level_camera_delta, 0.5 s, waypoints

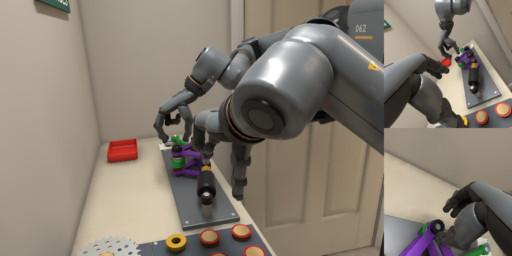R -59 265 738, 0 100 0, -99 0 12, 40, tips 17 19 123, 26 76 125, 6 76 124, -13 41 67. L 36 205 425, -12 94 31, 35 33 -88, 96, tips 17 13 122, 29 -106 123, 6 -107 125, -13 -40 67. Base. Camera 395, -2 31 95, 100 5 0

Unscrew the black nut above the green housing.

R500522496500501500502t500498500i500500500m500500500r500500500 L500500500500500500500t500500500r500500500 B500500500
